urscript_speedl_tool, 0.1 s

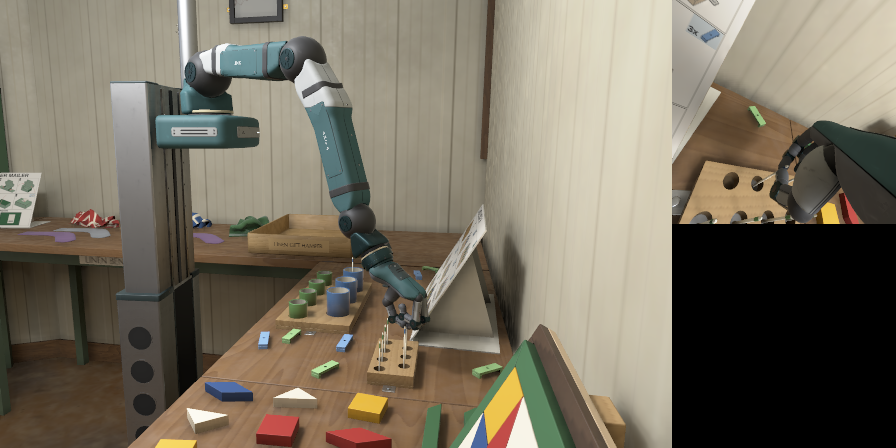R 137 377 949, 0 100 0, 74 0 -67, 0, tips 18 38 106, 20 51 107, 6 43 68. Base. Camera 456, 0 17 99, 100 0 0

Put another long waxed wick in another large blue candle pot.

speedl(in_tool([0.000, 0.000, -0.070, 0.00, 0.00, 0.00]), a=5)
rq_move(255)
set_thumb([0.000, 0.000, 0.000])
set_index([0.000, 0.000, 0.000])
set_middle([0.000, 0.000, -0.010])
set_base([0.000, 0.000, 0.00])
